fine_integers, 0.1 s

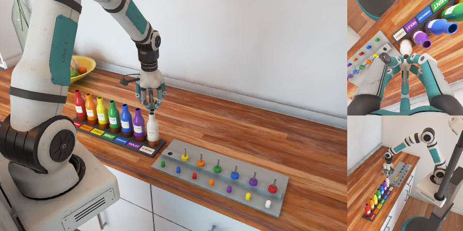R 515 205 208, 0 0 -100, 95 32 0, 21, tips 0 -19 146, 18 -6 146, 11 15 146, -10 15 145, -17 -6 146. Base. Camera -40 -514 774, 56 60 -57, 73 -69 -1
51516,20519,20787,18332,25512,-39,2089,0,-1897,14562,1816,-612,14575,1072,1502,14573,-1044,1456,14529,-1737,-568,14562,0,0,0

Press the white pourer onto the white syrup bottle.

51558,20939,20186,18341,25526,-2,547,0,-423,13752,-255,36,13313,-3,-258,13314,74,-106,13416,132,36,13401,-1,-8,1
